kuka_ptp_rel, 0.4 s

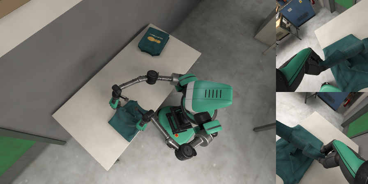R joints 107 25 -72 45 89 -88 -15, 669 -192 1014, -26 -9 -96, 77 58 -26, 2, tips 16 39 124, 22 56 126, 4 56 125, -13 49 122, -28 51 109. L joints 124 20 -95 90 87 -93 108, 542 1 1011, -12 -25 -96, -78 -58 25, 0, tips 13 -38 125, 17 -53 126, 3 -51 125, -12 -46 122, -28 -49 109. Torso joints 182. Base. Camera 631 237 2248, -12 -38 -92, -96 28 0

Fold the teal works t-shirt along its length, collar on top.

R: PTP_REL {A1 1.04, A2 0.34, A3 -3.19, A4 0.13, A5 2.64, A6 1.15, A7 0.06}
R: GRIP(0.0)
L: PTP_REL {A1 0.11, A2 0.15, A3 -0.36, A4 0.23, A5 0.15, A6 0.33, A7 0.10}
SET_torso({t1 1.1})
